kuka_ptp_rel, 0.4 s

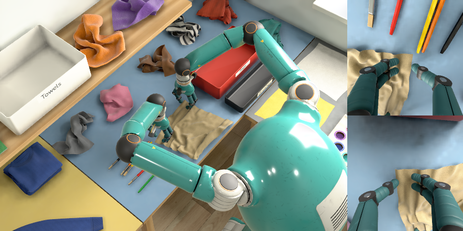R joints 122 53 -101 91 -78 68 55, 546 -116 26, -2 0 -100, -99 -11 1, 26, tips 0 -22 146, 12 21 147, -12 21 147. L joints 125 50 -103 97 -79 65 86, 516 82 26, 0 0 -100, 96 29 0, 26, tips 0 22 145, 12 -21 146, -12 -21 147. Torso joints 365. Base. Camera -223 768 1614, 39 -41 -82, -76 -65 -4

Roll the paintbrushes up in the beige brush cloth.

R: PTP_REL {A1 -0.52, A2 -0.30, A3 -0.14, A4 -0.25, A5 -0.38, A6 -0.44, A7 0.04}
R: GRIP(25.6)
L: PTP_REL {A1 -0.49, A2 -0.26, A3 -0.18, A4 -0.18, A5 -0.43, A6 -0.42, A7 0.10}
L: GRIP(26.2)
